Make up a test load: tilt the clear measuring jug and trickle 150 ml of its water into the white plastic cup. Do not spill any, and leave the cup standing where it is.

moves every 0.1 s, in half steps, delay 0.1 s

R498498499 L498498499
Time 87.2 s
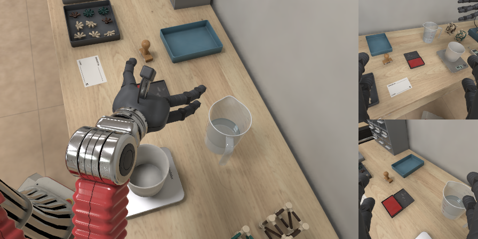C559 R501619343534541585593502462126t518426647i518574647m482574647r482426647e472652235 L397603414588544483487488402126t518574647i518426647m482426647r482574647e297643430

R504500501500502500500
R513502506500506500500
R528506513500514500500
R545512521499522502500
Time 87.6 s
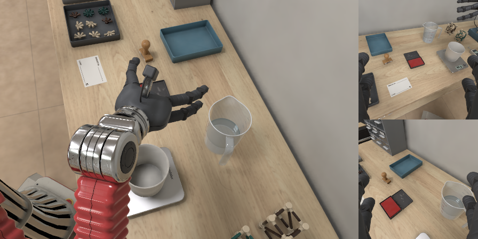C559 R503620344536541584591502459126t518426647i518574647m482574647r482426647e472651235 L397603414588544483487488402126t518574647i518426647m482426647r482574647e297643430

R556520533499528502500
R561526543499534502500
R557532550499538502500
R549538554499540502500
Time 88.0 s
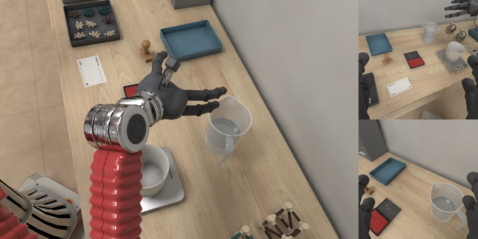C559 R516625351553543573580503440126t518426647i518574647m482574647r482426647e479645238 L397603414588544483487488402126t518574647i518426647m482426647r482574647e297643430

R535540552500540500500
R523542550500540500500
R511542546499538502500
R501542537497538500500
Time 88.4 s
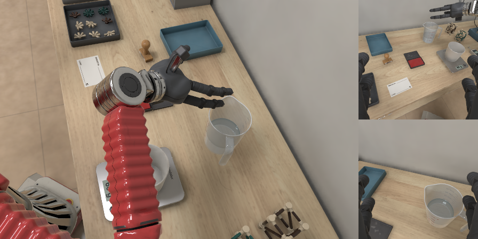C559 R523634362571544555560503420126t518426647i518574647m482574647r482426647e491628249 L397603414588544483487488402126t518574647i518426647m482426647r482574647e297643430

R493540528497540500500
R486538517499540502500e530400608
R482536506500538503500e517422605
R480534496499538502500e507426607
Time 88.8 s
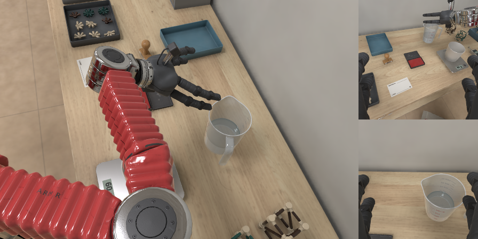C559 R522644367584545532534502406126t518426647i518574647m482574647r482426647e500605269 L397603414588544483487488402126t518574647i518426647m482426647r482574647e297643430

R479528488499538502500e497430604
R480526481499538502500e490436593
R490526487497540503500e483442595
R504526501497540503500e478450601
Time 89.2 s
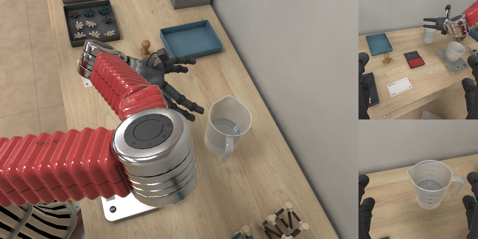C559 R518650364589545507507501400126t518426647i518574647m482574647r482426647e499590291 L397603414588544483487488402126t518574647i518426647m482426647r482574647e297643429

R512524510499536502500e476462595
R511518512500530503500e480484574
R508514506500524503500
R506508502499516502500
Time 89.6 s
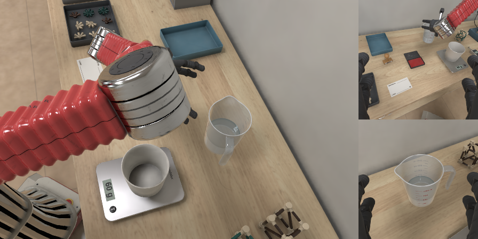C559 R520656365587547484482500402126t518426647i518574647m482574647r482426647e494582310 L397603414588544483487488402126t518574647i518426647m482426647r482574647e297643429

R504502501500508500500 L500496497
hold
hold
hold
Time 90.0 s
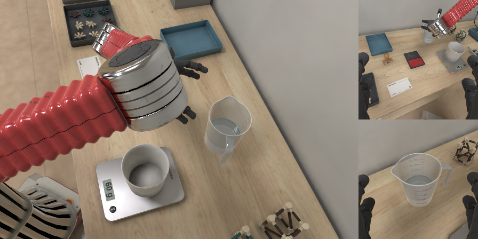C559 R521657365586547479476500403126t518426647i518574647m482574647r482426647e494583314 L397603414588544483487488402126t518574647i518426647m482426647r482574647e297643430

R498498499
hold
R497496497
hold
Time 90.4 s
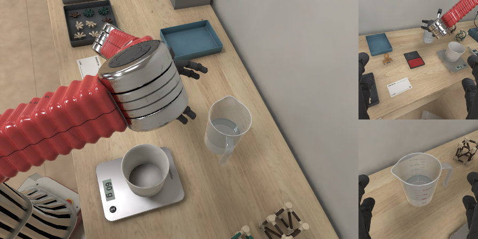C559 R521657365586547479476500403126t518426647i518574647m482574647r482426647e494583314 L397603414588544483487488402126t518574647i518426647m482426647r482574647e297643430

hold
hold
R501506498
R504518498
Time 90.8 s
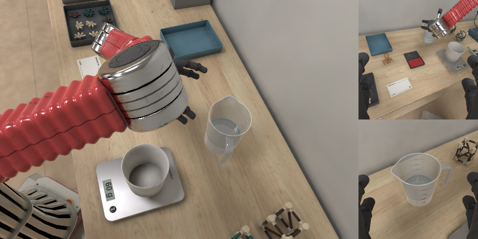C559 R521657365586547479476500403126t518426647i518574647m482574647r482426647e494583313 L397603414588544483487488402126t518574647i518426647m482426647r482574647e297643430

R508536496
R511552496
R516568493
R523572491
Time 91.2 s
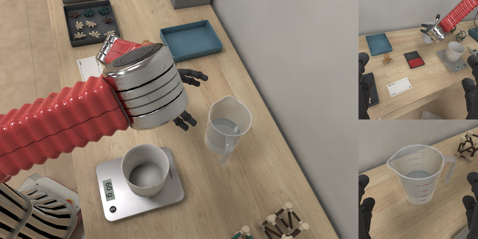C559 R523666365586547479476500403126t518426647i518574647m482574647r482426647e494586316 L397603414588544483487488402126t518574647i518426647m482426647r482574647e297643430

R529570490
R535560490e510540503
R539550488
R543542486
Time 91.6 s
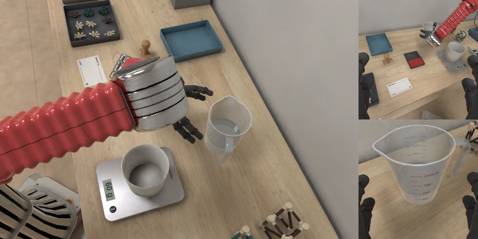C559 R530681363586547479476500403126t518426647i518574647m482574647r482426647e496595319 L397603414588544483487488402126t518574647i518426647m482426647r482574647e297643430

R544530487e500506503
R546522486e498500506
R544514487e500500500
R541510488e502502494
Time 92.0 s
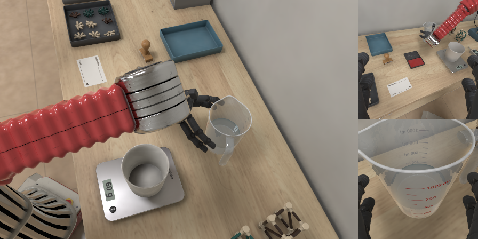C559 R540688361586547479476500403126t518426647i518574647m482574647r482426647e496598320 L397603414588544483487488402126t518574647i518426647m482426647r482574647e297643430

R533504488e502502494
R522500492e501498496
R511498496e501498496
hold
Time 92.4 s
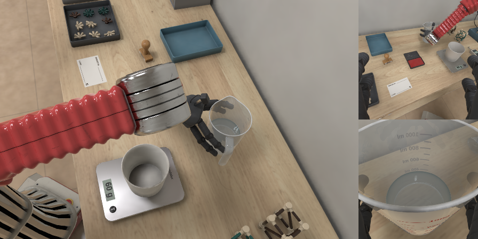C559 R546689359586547479477500403126t518426646i518574647m482574647r482426647e497598319 L397603414588544483487488402126t518574647i518426647m482426647r482574647e297643430

hold
Ri500498500m500499500r500502500
Ri500495500m500495500r500505500
Ri500492500m500492500r500508500
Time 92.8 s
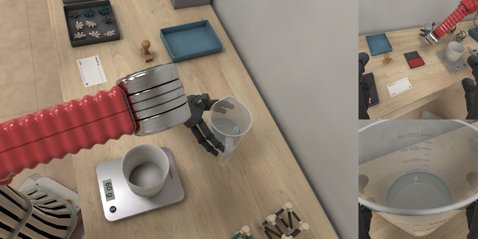C559 R547689359586547479477500403126t518425646i518572647m482573647r482428647e497598319 L397603414588544483487488402126t518574647i518426647m482426647r482574647e297643430

Ri500491500m500490500r500509500
Ri500490500m500490500r500510500
Ri500490500m500490500r500510500
Ri500501500m500490500r500498500
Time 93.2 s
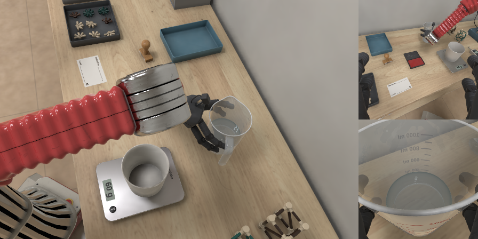C559 R547689359586547479477500403121t518425646i518562647m482560647r482437647e497598319 L397603414588544483487488402126t518574647i518426647m482426647r482574647e297643430

Rt500507503i500493502m500495501r500508502
Rt500519505i500477502m500481502r500525502
Rt500529506i500462500m500466500r500540500
Rt500529505i500456498m500460498r500542498
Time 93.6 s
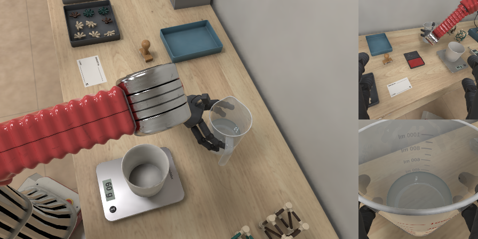C559 R547689359586547479477500403117t518429648i518562647m482559647r482439647e497598319 L397603414588544483487488402126t518574647i518426647m482426647r482574647e297643430

Rt500525504i500455497m500458497
Ri500457498
hold
hold
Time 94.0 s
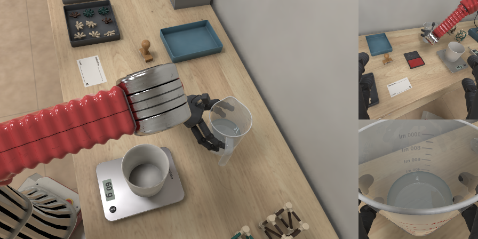C559 R547690359586547479477500403115t518432648i518562647m482559647r482440647e497598319 L397603414588544483487488402126t518574647i518426647m482426647r482574647e297643430

R500490497
R500480497
R500464500
R497450500
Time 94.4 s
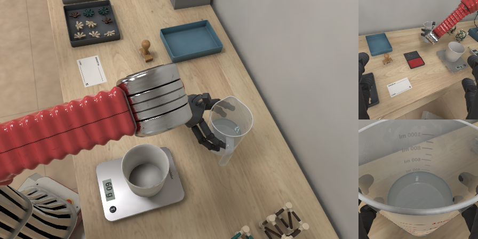C559 R547688359586547479476500403115t518432648i518562647m482559647r482440647e497597318 L397603414588544483487488402126t518574647i518426647m482426647r482574647e297643430

R496444499
R498446499
R498460499
R498472499
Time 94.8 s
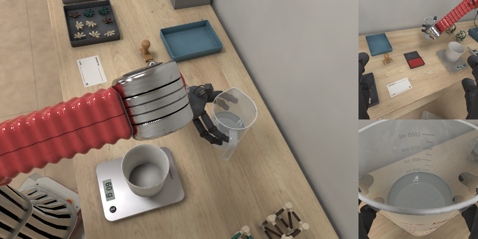C559 R547678359586547479477500403115t518432648i518562647m482559647r482440647e497591314 L397603414588544483487488402126t518574647i518426647m482426647r482574647e297643430

R498484499
hold
hold
R494484498
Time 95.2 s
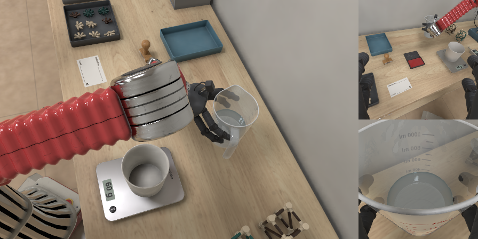C559 R547676359586547479476500403115t518432648i518562647m482559647r482440647e496590313 L397603414588544483487488402126t518574647i518426647m482426647r482574647e297643430

R490470497t500522504
R481450489500502500500
R471434481500504500500
R456422474500508500500
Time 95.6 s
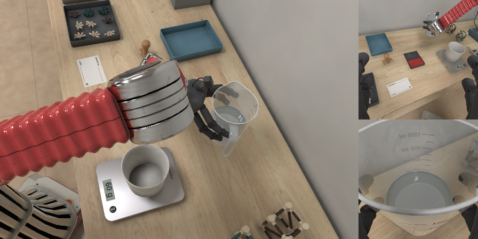C559 R544669357586547479476500403115t518432647i518562647m482559647r482440647e496587310 L397603414588544483487488402126t518574647i518426647m482426647r482574647e297643430

R443418468498512499500
R434424466496516499500e489468475
R427432460493522499500
R422444456489526501500
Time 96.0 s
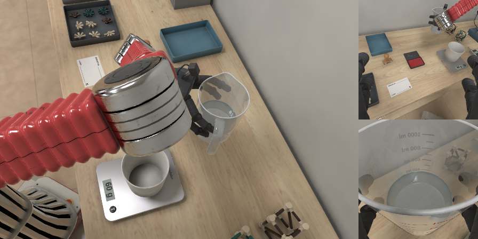C559 R532653350583547470467499406115t518432647i518562647m482559647r482440647e494578303 L397603414588544483486488402126t518574647i518426647m482426647r482574647e297643430

R419452456485528503500e476460522
R415460455482530506500e471456535
R415468455481532507500e475468536
R419478456481534507500
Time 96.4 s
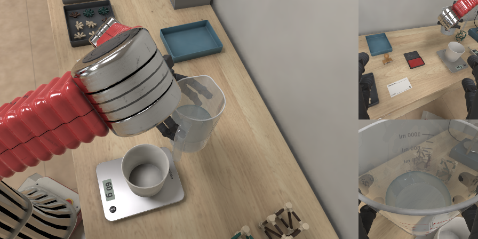C559 R515645340574545449449488415115t518432647i518562647m482559647r482440647e490570305 L397603414588544483487488402126t518574647i518426647m482426647r482574647e297643430

R422488456482534509500
R427494460482532509500
R427498460483532512500e489494529
R428502461481532513500e487494531
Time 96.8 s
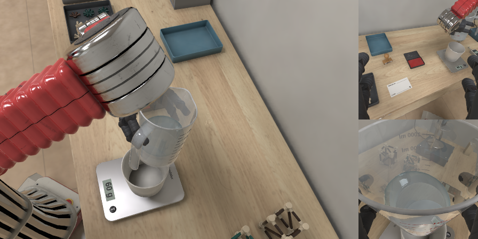C559 R498643331557541429432474431115t518432647i518562647m482559647r482440647e487568310 L397603414588544483487488402126t518574647i518426647m482426647r482574647e297643430

R433506462483532514500e494502526
R437512463483532517500e502514520
R440518463483532517500
R443522466483530517500
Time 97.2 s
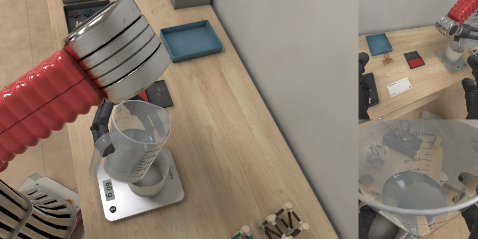C559 R484645322534537413423459452115t518432647i518562647m482559647r482440647e486568315 L397603414588544483487488402126t518574647i518426647m482426647r482574647e297643430

R447524469485526518500
R453528472486522520500
R458532473488522521500
R465532476489518519500
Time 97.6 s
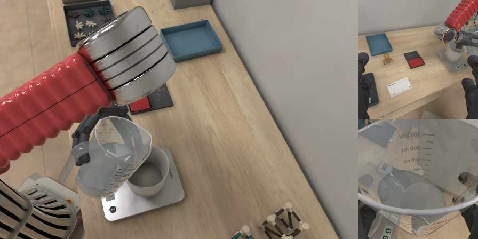C559 R473651316514530406422444471115t518432647i518562647m482559647r482440647e488574318 L397603414588544483487488402126t518574647i518426647m482426647r482574647e297643430

R470534480489514519500t500521504i500456498m500457497
R474534484489510519500
R477534486490508518500
R485526490494504513500i500455498
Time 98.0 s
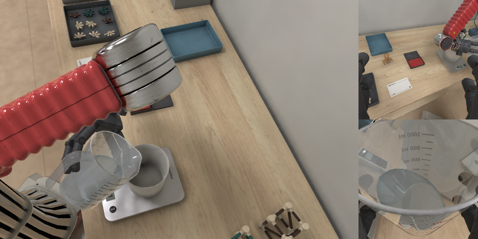C559 R467659312501523403429432484115t518431647i518562647m482558647r482440647e491582321 L397603414588544483487488402126t518574647i518426647m482426647r482574647e297643430

R491518492497502510500
hold
R498500499499500502500
hold
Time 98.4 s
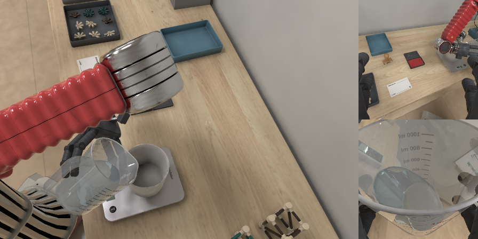C559 R465663310498520402433427486115t518431647i518562647m482558647r482440647e492587323 L397603414588544483487488402126t518574647i518426647m482426647r482574647e297643430

hold
hold
hold
hold
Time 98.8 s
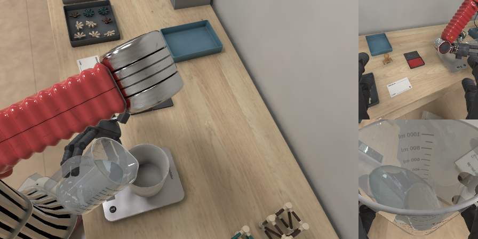C559 R465663311498520402433427486115t518431647i518562647m482558647r482440647e492587323 L397603414588544483487488402126t518574647i518426647m482426647r482574647e297643430

hold
hold
hold
hold
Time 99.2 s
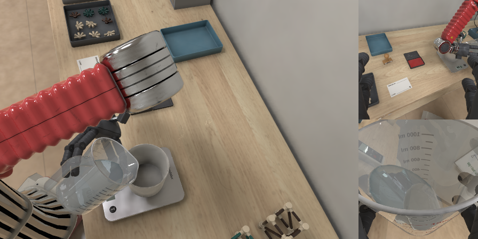C559 R465663311498520402433427486115t518431647i518562647m482558647r482440647e492587323 L397603414588544483487488402126t518574647i518426647m482426647r482574647e297643430

hold
hold
hold
R498494499498500506500
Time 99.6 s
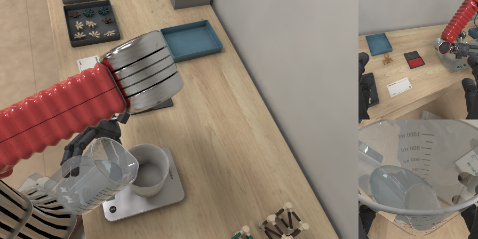C559 R465663311498520402433427486115t518431647i518562647m482558647r482440647e492587323 L397603414588544483487488402126t518574647i518426647m482426647r482574647e297643430

R498492499495500509500
R498492499494500511500
R500492500494500511500
R500492500494500511500
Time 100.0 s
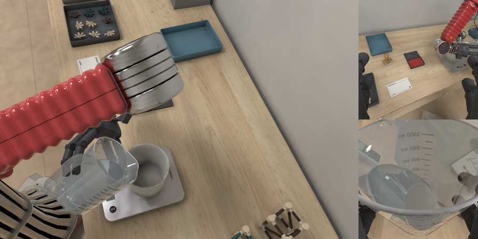C559 R465662311497517402437424488115t518431647i518562647m482558647r482440647e492588323 L397603414588544483487488402126t518574647i518426647m482426647r482574647e297643430

R500492500497500510500
R500492500497500510500
R501492498495500509500e498500506
R500492497495500506500e494494511
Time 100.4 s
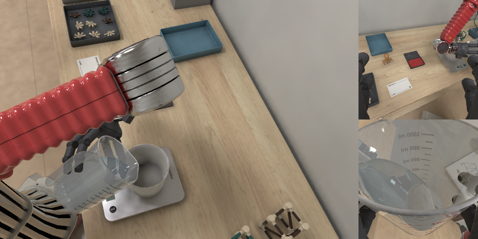C559 R466661311496514401444418491115t518431647i518561647m482558647r482440647e493589323 L397603414588544483487488402126t518574647i518426647m482426647r482574647e297643430

R498494499496500505500e493490512
Re494494511
hold
Rr500542499
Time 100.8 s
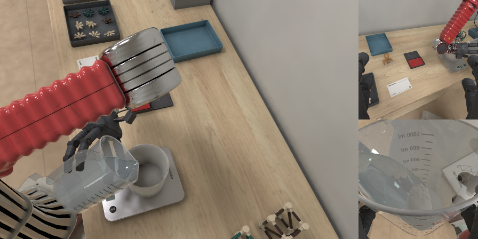C559 R466661311496511401446416493115t518431647i518561647m482558647r482440647e492588326 L397603414588544483487488402126t518574647i518426647m482426647r482574647e297643430

R500494500499500502500
hold
hold
R500496497500500503500
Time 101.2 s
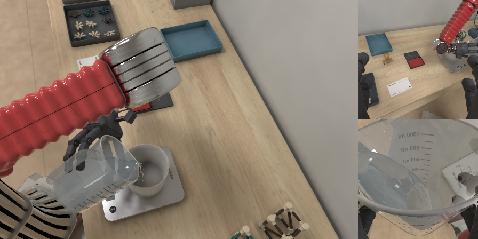C559 R466661311495511401446416493115t518431647i518561647m482558647r482439647e491588326 L397603414588544483487488402126t518574647i518426647m482426647r482574647e297643430

hold
hold
hold
R497496500499500502500
